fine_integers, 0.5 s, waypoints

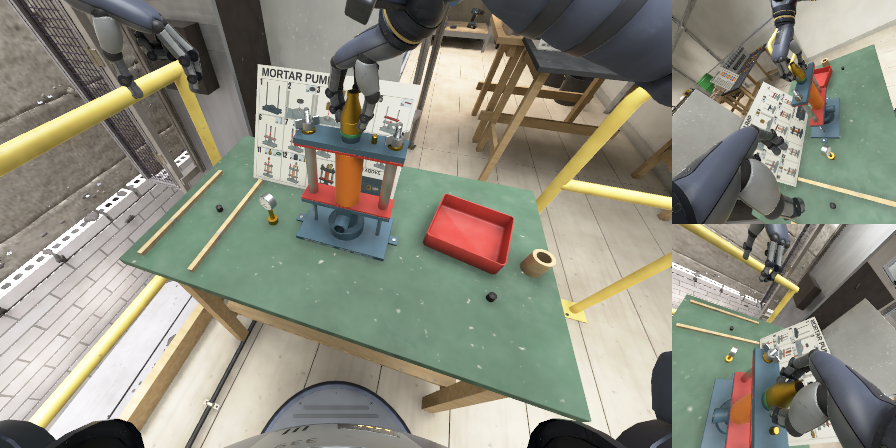R 525 -27 1057, 1 1 -100, 74 67 2, 29, tips 15 25 124, 24 68 125, 6 69 124, -10 43 56, -22 42 51. L 560 279 1093, 0 0 -100, -34 94 0, 70, tips 15 -4 125, 24 -89 125, 7 -89 125, -10 -40 66, -21 -39 59. Base. Camera 125 0 1263, 64 0 -77, 0 -100 0
52545,-2663,105668,12755,28625,240,2867,1519,2483,12402,2384,6840,12472,584,6860,12434,-1010,4308,5589,-2192,4179,5112,56038,27888,109302,-5423,30913,-25,6988,1468,-449,12454,2395,-8935,12544,684,-8938,12533,-972,-4036,6612,-2115,-3901,5947,0,0,0

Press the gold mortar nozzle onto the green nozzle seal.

52550,-2663,105609,12751,28720,29,3632,1502,2045,12402,2342,7281,12512,568,7322,12481,-1022,4336,5567,-2127,4095,5171,57000,28747,102799,-11671,29133,11,3659,1476,-2254,12461,2396,-7371,12550,609,-7388,12544,-975,-4044,6615,-2150,-3968,5891,-10,1,-4
